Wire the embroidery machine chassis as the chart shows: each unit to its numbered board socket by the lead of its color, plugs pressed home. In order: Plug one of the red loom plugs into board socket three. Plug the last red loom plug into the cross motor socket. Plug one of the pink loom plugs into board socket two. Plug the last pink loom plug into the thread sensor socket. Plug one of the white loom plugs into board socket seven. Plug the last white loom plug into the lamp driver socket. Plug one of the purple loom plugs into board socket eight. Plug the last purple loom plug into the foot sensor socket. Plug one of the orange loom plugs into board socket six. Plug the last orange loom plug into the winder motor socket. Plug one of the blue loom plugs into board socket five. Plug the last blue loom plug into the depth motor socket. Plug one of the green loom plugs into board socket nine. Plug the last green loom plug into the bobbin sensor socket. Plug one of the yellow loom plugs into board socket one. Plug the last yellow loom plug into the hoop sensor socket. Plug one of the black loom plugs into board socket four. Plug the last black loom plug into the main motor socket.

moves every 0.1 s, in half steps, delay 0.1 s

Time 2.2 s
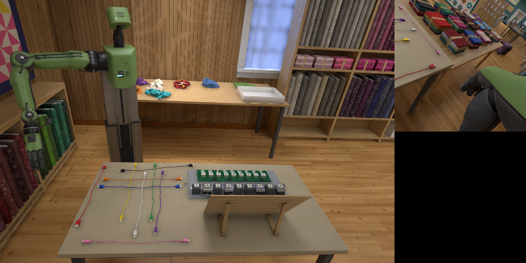C528 R314683492500600500545500411096t515488623i521606624m504606625r487607622e281578552

hold
Rm500498500
Ri498500500m500481499r500489501
Ri496500500m500456485r500458494
Ri495500500m502445462r502437467
Rm502459456r503450448
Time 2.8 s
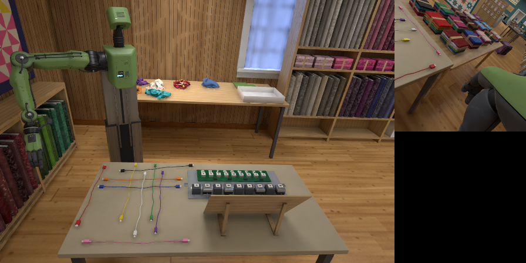C528 R314683492500600500545500411086t515488623i518605624m504572617r487576620e281578552

Ri498500500m502483469r502478458
Rr501496480
Rm500499494r500499493
Rt500501500i500499500m500500496r500500494
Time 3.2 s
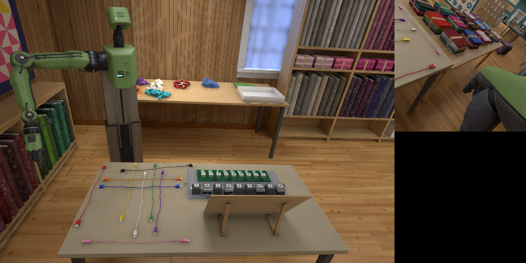C528 R314683492500600500545500411072t515488623i515605624m506544578r490539571e281578552

R486500497501496501500t500509501i500491501r500501496
R461502490501490501500t500513501i500489501
R435502487503484503500t500515501i500485501
R417498488503478503500t500513500i500486500
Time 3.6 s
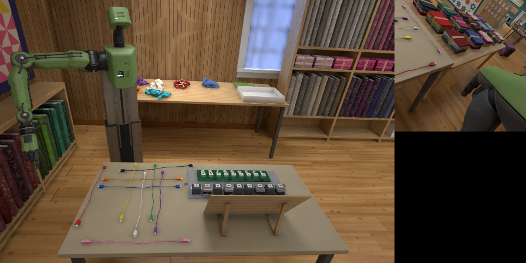C528 R307684490499600501551502414053t515501624i516593625m506544575r490540566e280579554

R405492493503476503500t500513500i500487500
R404486500503476503500t500514500i500488500
R415482506503478503500t500513500i500488500
R429482509501482501500t500510500i500490500
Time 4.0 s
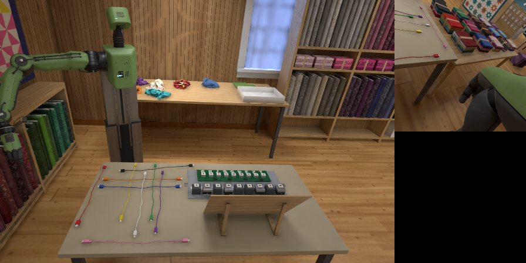C528 R288682489497600502564504423031t515515624i516578625m506544575r490540566e278582556

R454486510500488500500t500507500i500495500
R483494505t500502500i500497500
Rt500499500
R501500499501500501500t500505499i500493499m500500499r500500499
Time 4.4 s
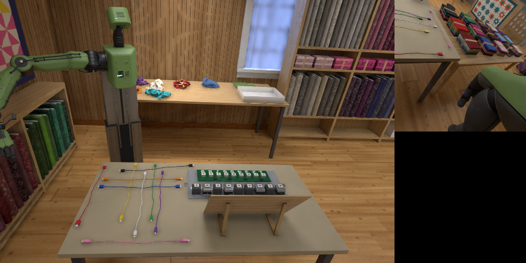C528 R280679491497600502570503428020t515523624i516571625m506544574r490540566e277583558

Rt500500499i499500500m500500499r500500499
Rt500501500i499501500m501500500r500500501
Rm500500501r500500501 B499500502
B498500508
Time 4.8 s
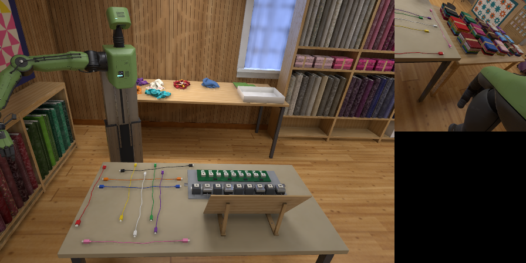C528 R280679491496600503570504428018t515524624i515569625m507544574r490540566e277583557

B496500516
B494500524
R504498499 B492500531
B491500538
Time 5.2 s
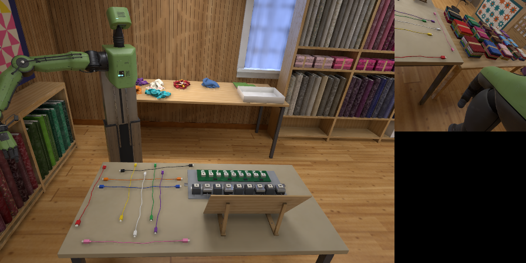C528 R290679487496600502574504433018t515524624i515570625m506544575r490540566e282583553

B489500545
B487499551
R503500500 B485499557
B484499562
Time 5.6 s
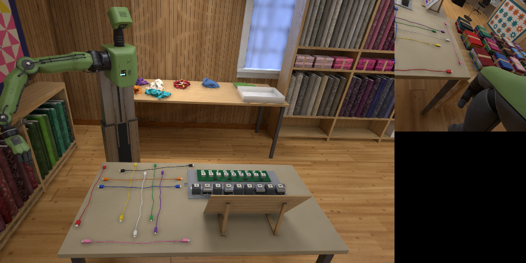C528 R308679481496600502582504443018t515524624i515570625m506544575r490540566e290583547

B483499567
B482499572
B481499575
B480498578
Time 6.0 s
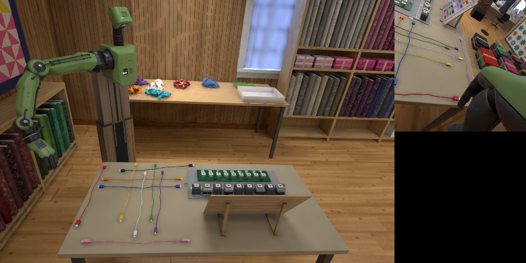C528 R340679477496600501592504462018t515524624i515570625m506544575r490540566e307583538

R501498501 B479498580
B479498581
B479498582
B479498583
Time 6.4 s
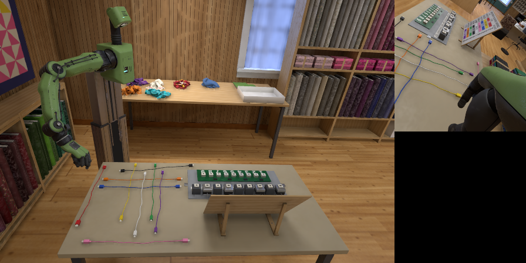C528 R377679481496600500599504486018t515524624i515570625m506544575r490540566e330583532

B479498581
B479498580
B480498578
B481498575
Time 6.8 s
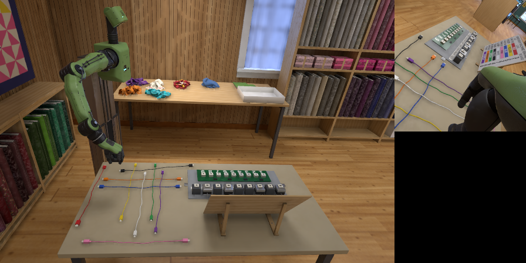C528 R412679494496600499599504511018t515524624i515570625m506544575r490540566e354583531

B482498572
B483499567
B484499563
R499500499 B485499559
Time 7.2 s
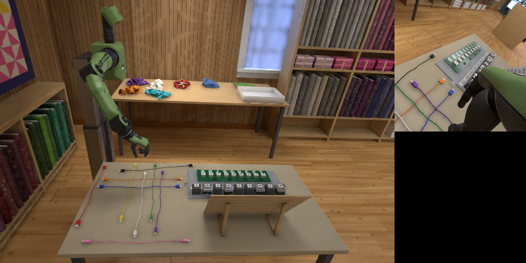C528 R438679512496600498595504532018t515524624i515570625m506544575r490540566e375583536

B486499553
B488499546
R499500499 B490499539
B492499533
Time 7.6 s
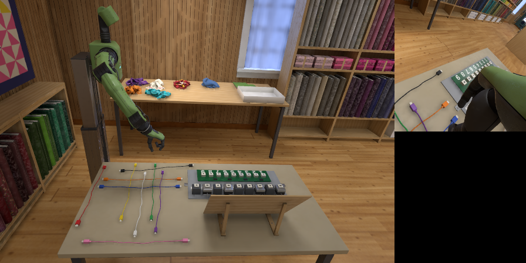C528 R455679528496600497589504546018t515524624i515570625m506544575r490540566e389583543

B494499526
B496499518
R499500499 B498499510
B496499504
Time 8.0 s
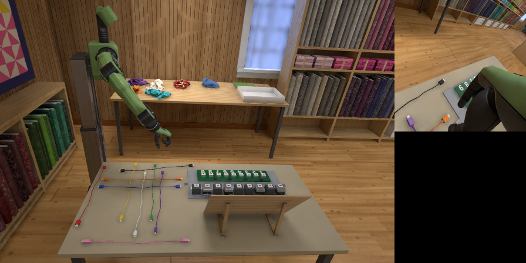C528 R461679535497600497585504552018t515524624i515570625m506544575r490540566e395583547

B486499500
R497500500 B472499498
B462500493
B462500491
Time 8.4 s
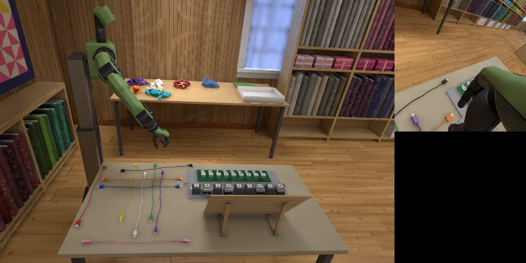C528 R456680535496600497585505553018t515524624i515570625m506544575r490540566e391583546

B472500493
B488500494
B498500486
B501500473
